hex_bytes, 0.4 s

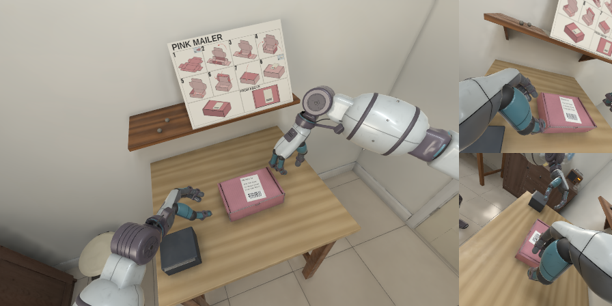R 161 590 489, 15 99 5, -93 16 -32, 38, tips 21 29 153, 30 87 155, 6 87 155. L -158 611 365, 70 66 29, 45 -8 -89, 60, tips 21 -18 153, 30 -98 154, 6 -98 154. Base. Camera 1551, -8 71 70, 99 11 0

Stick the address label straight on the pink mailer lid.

8067927DB8008008007F37FF7A08008008668018008678018048027FD8008008007EC800800800800800800800800800800800800
